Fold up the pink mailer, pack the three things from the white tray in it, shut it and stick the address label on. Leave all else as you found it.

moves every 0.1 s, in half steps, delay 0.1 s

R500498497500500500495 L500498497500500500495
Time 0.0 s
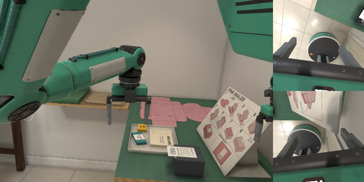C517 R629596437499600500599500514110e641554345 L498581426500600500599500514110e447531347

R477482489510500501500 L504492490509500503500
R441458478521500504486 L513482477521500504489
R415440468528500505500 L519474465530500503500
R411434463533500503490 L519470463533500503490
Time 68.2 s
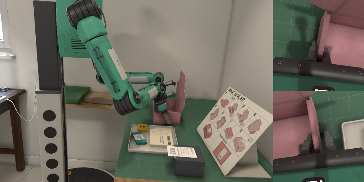C517 R557640566545589498496500400029e495582483 L560640624531595499496500400009e450591637

L499516504499500477508
L496526504498500476500
L494526503499500483500
L494522503
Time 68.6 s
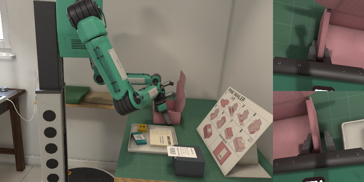C517 R557640566545589498496500400029e495582483 L560641624543590499497500400010e444593637

hold
hold
R499492501500500503500 L493500502499500499510
R496478504500496506500 L492476503500502503520
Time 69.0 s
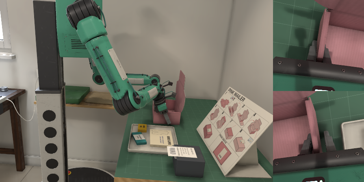C517 R557640566544590498496499400029e495582483 L560641624543590499496500400009e444593638

R486444506496484510500 L486438500504514507500
R472412501492474514500 L473406500510528512500
R465398500489468517500e541470486 L465396500513534515500
R464404494486466517503e543468486 L466404493513536515500
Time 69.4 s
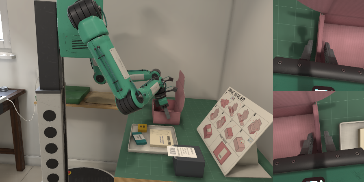C517 R553627567537593500509496400029e500579480 L556628625536593498484505401029e446591645

R473440458488460516500e531468452 L476436458513546515500
R480480421491454513500e513466413 L485472420513556515504
R484498400492452512500 L489488397513562515500
R484500397492452512500 L489490394513564515504
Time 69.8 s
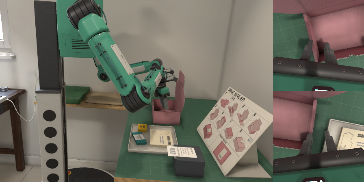C517 R548617556527596502540490409032e504571464 L551617614525597497450511414033e455588647

R484500397492450512500 L488492396512564517500
R484498400493450513503 L487492400512564517500
R484498400493452513500 L488492401512564514500
R484500400493452510500 L488494401512560514500
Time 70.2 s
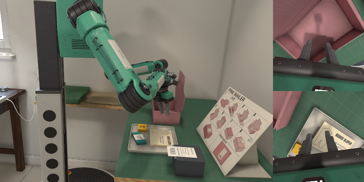C517 R545617532516599505574491433035e501560443 L549615589511599498412509454035e468584641

R482500399493452510500 L485498393506550511500e550488440
R482498399492452512500 L481502386503540508500
R482498399492450512500 L477506380502534507500
R482498402492452512500 L478506383500532506500
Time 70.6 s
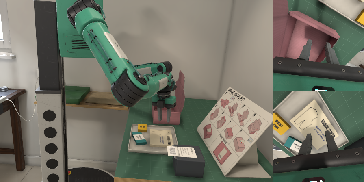C517 R541617510507600504593495465035e496547426 L546616565504600500401504485035e478582627

R482498402492452512500 L478506383499532504500
R485498407493454510500 L478506392500530506500
R491498442495472506500 L485502434499518504500
R495498482499490501500 L494498478499506501500
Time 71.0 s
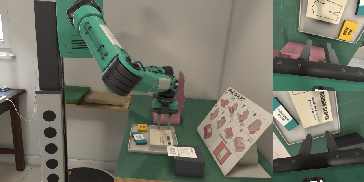C517 R539617492500600501600500493035e491536416 L542617544500600501400500504035e483579613

R497498503
hold
hold
hold
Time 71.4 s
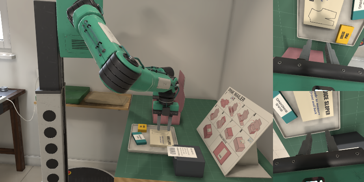C517 R538617492500600501600500495035e491536416 L542617543500600500400500505035e483579613

R497498500 L497500503
R496496504
R496496504
hold
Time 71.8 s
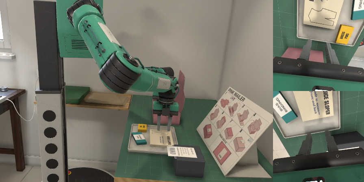C517 R538617492500600501600500494035e491536416 L542618543500600500400500505035e482579614

hold
hold
R500536500 L499536499
R500574500499498499500e506528520 L499574499
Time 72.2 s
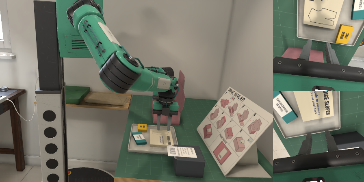C517 R538619492500600501600500494035e491537417 L542620543500600500400500505035e482579613

R500590500 L500592500
R503586500500498500500 L503586500
R500570500500498500500 L500570500
R497546503 L499544499
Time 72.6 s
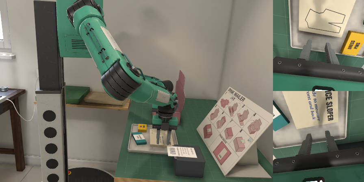C517 R539639492500600500600500496035e491544422 L542640543499600500400499505035e479581612

R498520511 L497520492
R498504517 L497506486
R499498521 L498498482
R498498520 L498498485
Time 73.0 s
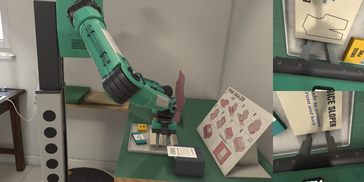C517 R539641495500600500600500496035e492547424 L542642540500600500400500505035e479580609

R499498513 L497498489
L497498489
hold
hold
R499482513 L495482490
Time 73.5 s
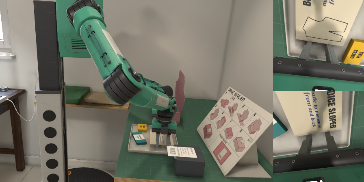C517 R539641495500600499600500496035e493548425 L542642540500600501400500505035e480580608

R498462514 L497462492
R502428524 L499428501
R503404538 L500402514
R506402561 L504402537
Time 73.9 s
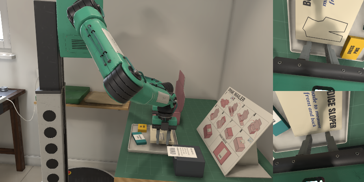C517 R540631496500600498600500496035e494544423 L543632541500600502400500505035e481580612

R507420580 L505420556
R512444601 L510444577
R515466616 L512466593
R517482623e560538586 L512484599
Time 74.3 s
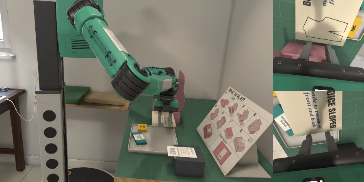C517 R542617511500600498600500496035e503548432 L545618557500600502400500505035e482579625

R514490625 L512492601
R516494627 L511496603
R514496625 L509496602
R514494625 L511496603497500500500e481496564
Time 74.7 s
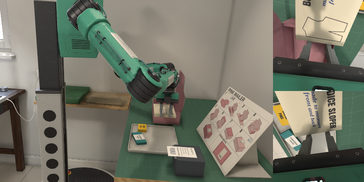C517 R546616538499600498600500496035e514555452 L549617583500600502400500504035e479579642

R517494625504498498500 L511496603
R517496625 L511498603
R516498624 L512500601496500502500
R513508618 L512512596
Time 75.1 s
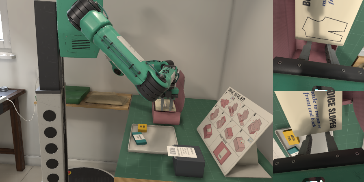C517 R549616558499600498600501497035e521559474 L552617604500600502400500503035e475576656

R514524606 L510528583
R511548568 L509552546
R510568531 L507570510
R509580508 L508580486
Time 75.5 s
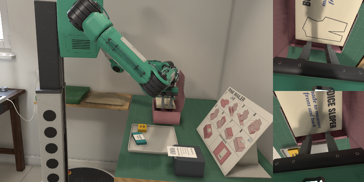C517 R552625575499600498600501497035e521563489 L555626620499600501400499503035e472575662

R510576504 L508576483499500499500
R504552507 L502554486
R500526511e498502511 L500528489
R499514510 L498516490
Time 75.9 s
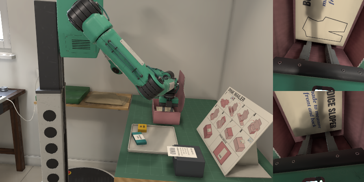C517 R554639574499600498600501497035e519565491 L556639620500600502400500503035e472577658

R497510509 L497514489
R497504509
hold
hold
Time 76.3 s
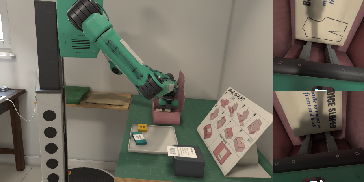C517 R554641575500600499600500497035e518566492 L556642620500600502400500503035e472577658

R499500499 L497498497
R497492489 L497490506
R492456488 L493456507
R490416493 L489416506
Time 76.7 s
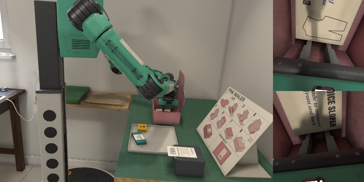C517 R553637573500600500600500497035e519565488 L556639621500600500400500503035e471577660

R490396499 L487396502
R486400495500500500503 L484400493500500500503
R473424470 L475424460
R460450441500496500505 L461450422499500501509e502516469
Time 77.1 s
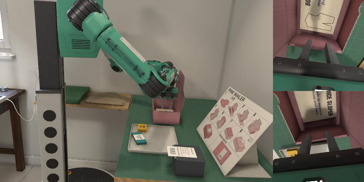C517 R550618571501600500600499497038e522561482 L553619618501600500400501503038e471574664

R450480418500492503500 L451476397
R447494410500488503506 L448492391500502500505
R445502410500488500500 L447502393
R446504411500488500505 L447504396500500500506
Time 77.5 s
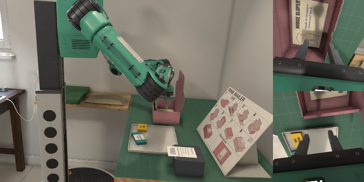C517 R539615553501600501600499504049e516560463 L542616596501600500400501504049e470580653

R446504411499486501500e469478411 L447502396
R445504413499486501506 L450500396500500500506
R446504414499488501500 L450502396
R445504413499488501504 L450504396499500501504
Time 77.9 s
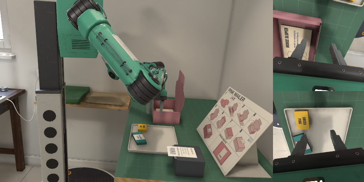C517 R528616534500600500599500514060e508555444 L531617574500600500400500504061e469584640

R445508413500488500500 L448508397
R446514414500488500505 L447514399500502500505
R448516415500488500500 L448516397
R451514424500490500500 L454514405
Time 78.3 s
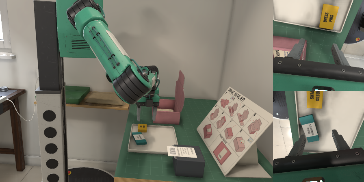C517 R517619516501600500597499523069e497547427 L521620551500600500400500504070e468587625

R466508452499494501500 L470508442
L488502481
R500498503
L499498504
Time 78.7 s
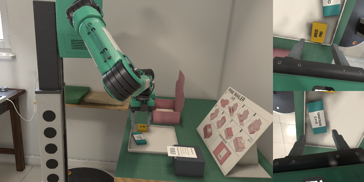C517 R513620510500600500597500526069e493544422 L517621544500600500400500504070e467588619

hold
hold
hold
hold
